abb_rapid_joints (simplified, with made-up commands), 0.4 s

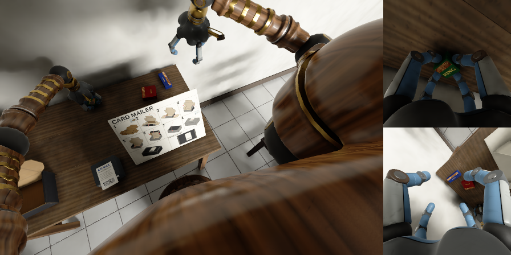R joints 66 70 -78 125 61 -99 -37, 658 -322 1167, 37 -3 -93, 5 100 -1, 112, tips 0 -66 179, 66 0 179, 0 66 179, -66 0 179. L joints 25 65 -90 47 67 -65 2, 880 251 828, 14 0 -99, -91 40 -13, 42, tips 0 30 177, 31 0 178, 1 -32 177, -31 0 177. Torso joints 460. Base. Camera 92 -30 1681, 36 -20 -91, -47 -88 0
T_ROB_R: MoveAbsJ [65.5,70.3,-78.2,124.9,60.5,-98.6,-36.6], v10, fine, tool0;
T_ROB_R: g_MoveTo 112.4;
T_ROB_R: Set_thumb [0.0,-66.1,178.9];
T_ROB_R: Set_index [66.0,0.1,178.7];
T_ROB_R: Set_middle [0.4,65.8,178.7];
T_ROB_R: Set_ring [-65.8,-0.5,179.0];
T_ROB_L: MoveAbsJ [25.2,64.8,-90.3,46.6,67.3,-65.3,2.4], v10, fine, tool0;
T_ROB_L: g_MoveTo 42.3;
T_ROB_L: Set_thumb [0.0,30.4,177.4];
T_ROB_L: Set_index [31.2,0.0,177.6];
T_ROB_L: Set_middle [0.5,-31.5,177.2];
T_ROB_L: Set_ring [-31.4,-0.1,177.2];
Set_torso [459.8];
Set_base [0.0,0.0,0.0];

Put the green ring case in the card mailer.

T_ROB_R: MoveAbsJ [65.6,70.3,-78.3,125.0,60.5,-98.5,-36.6], v10, fine, tool0;
T_ROB_R: g_MoveTo 112.8;
T_ROB_R: Set_thumb [0.0,-66.2,178.9];
T_ROB_R: Set_index [66.3,0.1,178.7];
T_ROB_R: Set_middle [0.4,66.2,178.7];
T_ROB_R: Set_ring [-66.1,-0.5,179.0];
T_ROB_L: MoveAbsJ [29.0,66.6,-90.9,54.3,66.7,-68.6,5.7], v100, fine, tool0;
T_ROB_L: g_MoveTo 27.6;
T_ROB_L: Set_thumb [0.0,4.1,161.8];
T_ROB_L: Set_index [-8.1,0.1,152.2];
T_ROB_L: Set_middle [0.0,7.5,152.5];
T_ROB_L: Set_ring [6.8,0.0,152.9];
Set_base [0.1,-0.1,0.0];
